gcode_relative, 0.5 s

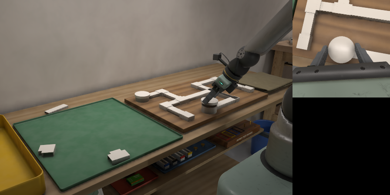R 459 -189 79, 53 15 -83, 26 -97 0, 67. Camera -166 642 477, 72 -58 -37, -63 -78 1

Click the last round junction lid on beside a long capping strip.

G91 G1 X-2.0 Y-0.1 Z-20.8 A-0.7 B-0.1 C-0.5 S58.7
